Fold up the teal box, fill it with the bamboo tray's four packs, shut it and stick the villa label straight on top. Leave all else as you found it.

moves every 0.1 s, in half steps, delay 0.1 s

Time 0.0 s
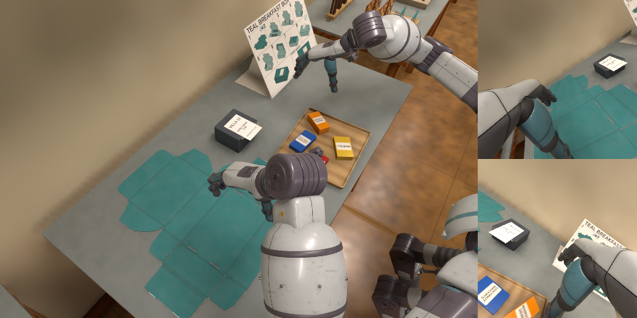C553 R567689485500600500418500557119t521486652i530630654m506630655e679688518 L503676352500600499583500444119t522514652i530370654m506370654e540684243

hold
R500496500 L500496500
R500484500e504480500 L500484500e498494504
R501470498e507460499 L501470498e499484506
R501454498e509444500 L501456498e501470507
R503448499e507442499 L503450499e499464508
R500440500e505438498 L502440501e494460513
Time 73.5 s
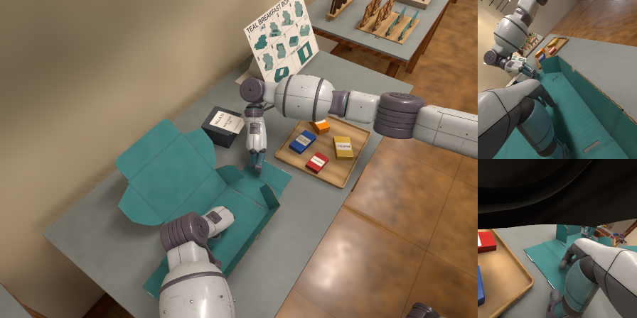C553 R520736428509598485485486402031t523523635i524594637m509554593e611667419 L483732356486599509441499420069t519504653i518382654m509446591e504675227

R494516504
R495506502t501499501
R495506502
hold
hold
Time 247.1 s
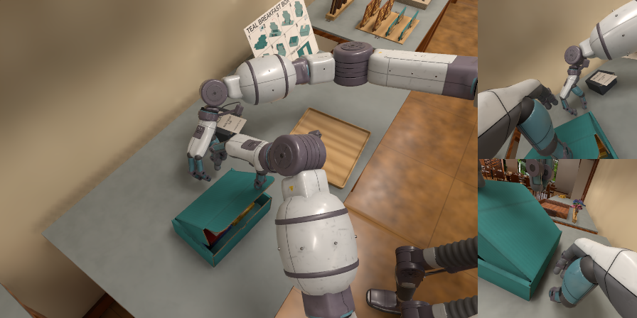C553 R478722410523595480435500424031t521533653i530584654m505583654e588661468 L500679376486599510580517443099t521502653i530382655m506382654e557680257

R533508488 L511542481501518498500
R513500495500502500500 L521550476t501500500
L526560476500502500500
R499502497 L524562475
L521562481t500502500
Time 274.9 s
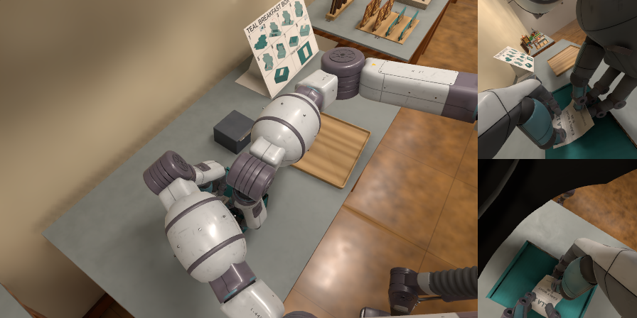C553 R495708368447572545554570453000t522548653i530565654m505564654e571649441 L481713378502600498444499417030t522468653i530416655m506417654e527675273

L500514500
Lt499499501m500497502
hold
hold
Lm500496501
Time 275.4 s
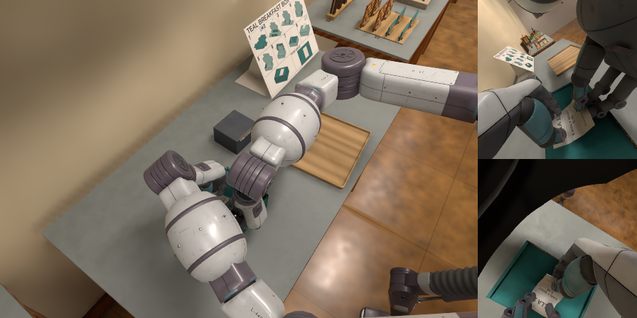C553 R496708368447572545554570453000t521548653i529565654m505564654e571649441 L481713378502600498444499417030t522468654i530416655m506417654e527675273

hold
Rt500506498i500496499m501497499 Lt499500499
Rt500502500i500499500m500499500
Rt500499500i500501500m500501500
hold
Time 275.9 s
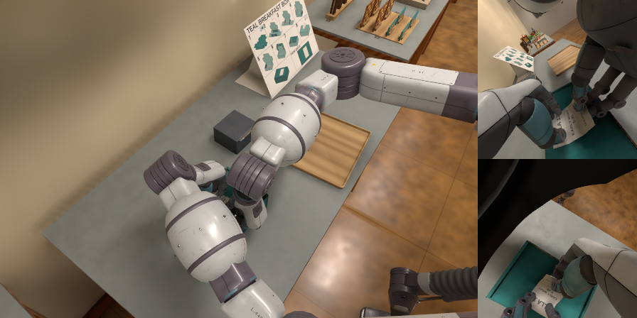C553 R496708367447572545554570453000t521548653i530566654m506565655e571649441 L481713378502600497444499417031t521468653i530416655m506417654e527675273

Rt500499500m500501500 Lt499499500m499496502
Rt500499500i500501500m500502500 L498516499
Rt500497500i500503500m500504500
Rt500493500i500508500m500511500
Rt500493500i500511500m500513500
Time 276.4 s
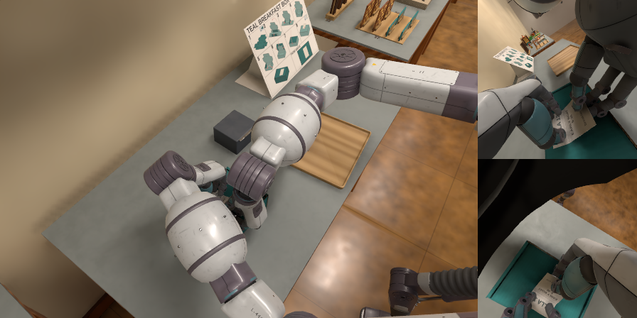C553 R496708368447572545554570452004t521545653i530570654m505568655e571649441 L481713378502600498444499417031t521468653i530416655m506417654e527675273

Ri500510499m501512499 Lm500496503
Ri500506499
Ri500501500 Lm500495503
R501498498498498499500t500498500m500503499 L498514499
R497494501491498490500i500498501m500502499
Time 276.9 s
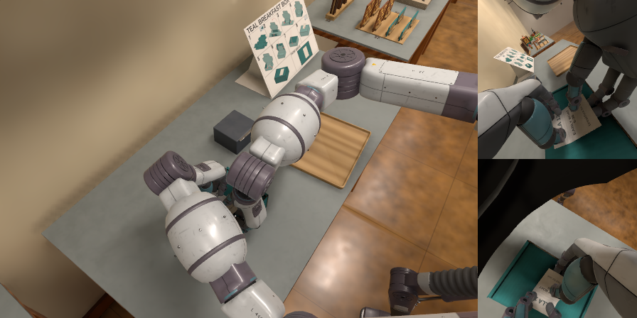C553 R495708368447572545554570452022t521539653i530581654m506581654e572649441 L481713378502600498444500417030t521468653i530417655m506418654e527675273

R492492508483500479500i500501500m499500500 Lm500493503
R492494509478500475500i500498500m500497501 Lt500500501
R496498505478500475500 L498516499
R500498500480500476500t501501500i501500500m500501500
R503500497482500477500t501500500i500499500m500498500e496506494 Lt500501500
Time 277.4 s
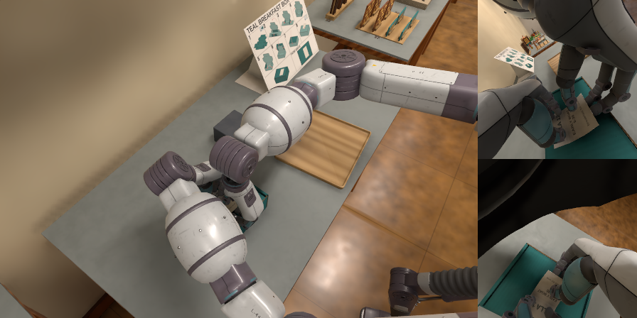C553 R496707368460586533564551443022t521538653i530579654m506581655e572650441 L481713378502600498444500417029t521467654i530417655m506417654e527675273

R510500491486500481500 Lm499493503
R518500484491500490500t500499500i500499500
R525498478496500494500
R524498480497500497500 Lt500502500m500492503
R512498488 Lt501502500m500492503
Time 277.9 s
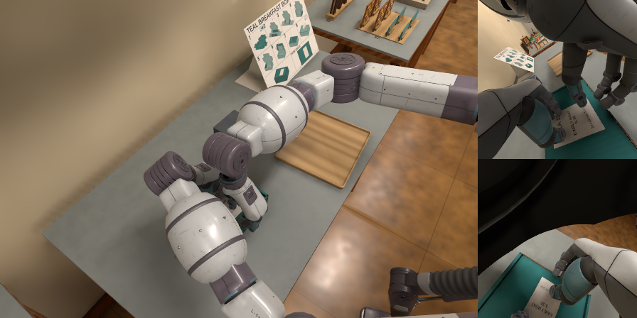C553 R501707364471592525570538439021t522537653i530578654m506579655e572652441 L481713378502600498444500417029t521467653i530417655m506417654e527676273

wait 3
Lm499491503
Lt501502500
R497504501
R497504503
Lt501502501m500491504
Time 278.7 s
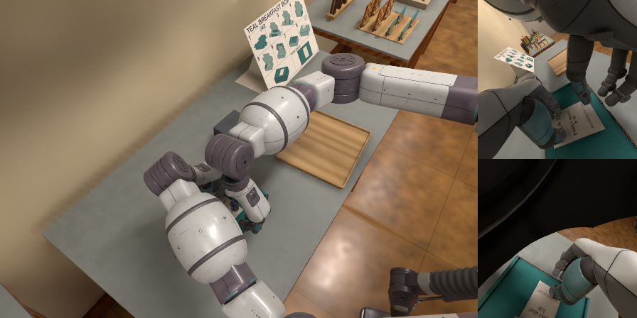C553 R502706363471593524570538439021t522537653i530578654m506579655e572653440 L481713378502600499444500417030t521468653i530417655m506417654e527676273

hold
Lm500490504
hold
R508498501t500498500i500503500m500502500
R527494503502500501500
R543490508t500497500i500503500m500503500
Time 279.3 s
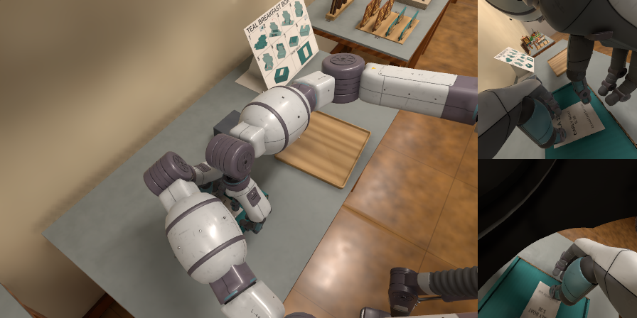C553 R503706363471593524570538439024t521536653i530580654m506580655e572653441 L481713378502600499444500417030t522467653i530417655m506417654e527676273

R548488510502500501500t500496500i500503500m500504500
R549486513t500497500m500503500e524492535
R548486514500502500500t500496500i500504500m500504500 Lt500502500
R548484525498504499500t500498500m500502500 Lm499489504
R546480535496506498500t500495500i500505500m500505500 Lt500503500
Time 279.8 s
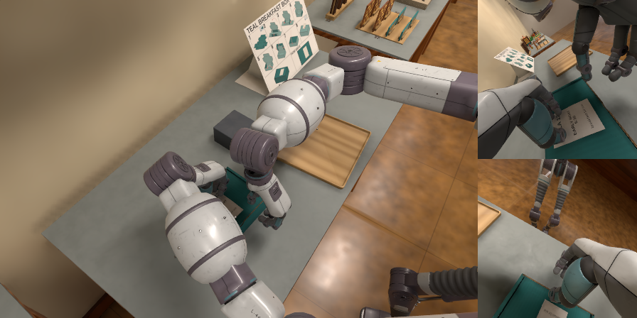C553 R515702366469592526568540439034t521531653i530585654m506585655e578652449 L481713378502600499444500417030t522468653i530417655m506417654e527676273

R545478548494508498500t500498500i500502500m500502500
R545476557492510494500t500495500i500504500m500504500
R545474563490512493500t500498500i500502500m500502500 Lt500501500m500489504
R544474565490512493500t500495500i500505500m500505500e566488559
R544474565492512494500t500498500i500502500m500502500e567484557 Lt499500500
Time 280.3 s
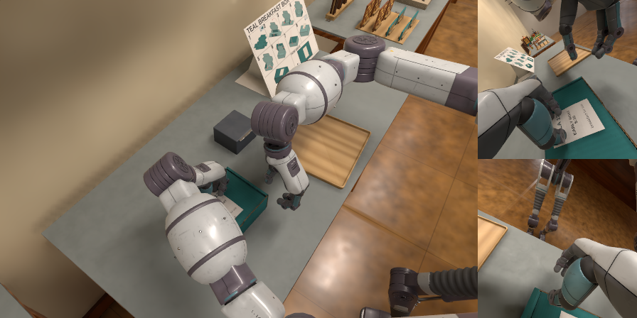C553 R528696378474594522564534431043t521526653i530590654m506590655e591651462 L481713378502600499444500417032t522469653i530417655m506416654e527676273

R544472565492512494500t500495500i500504500m500504500e568484554
R543474562492512494500t501498500i500502500m500502500
R538476558492510494500t501495500i500505500m500505500 Lt499499501
R527484544493508495500t500494500i500505500m500505500
R512494523t500495500
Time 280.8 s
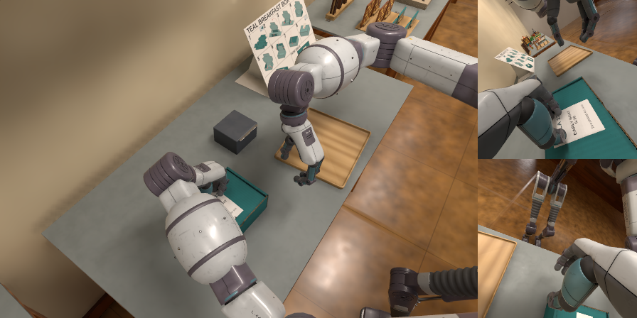C553 R539689393479596517558526423055t522521653i530596654m506596655e608648475 L481713378502600499444500417032t521469654i530417655m506416654e527676273

hold
Lt500499500
Lt499499499
L502516501
L510516491
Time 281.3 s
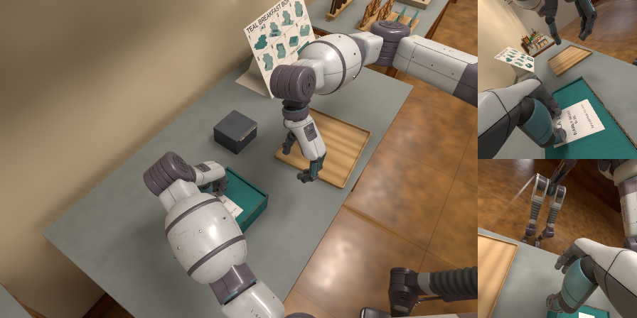C553 R540688394480597517557525422061t521517653i530599654m506599655e611648477 L481713378502600499444500417031t521468654i530417655m506416655e527676273

L521516483
L528516475t501500500
L532518472m501492503
L532518472m501494503
L532518472m501496503
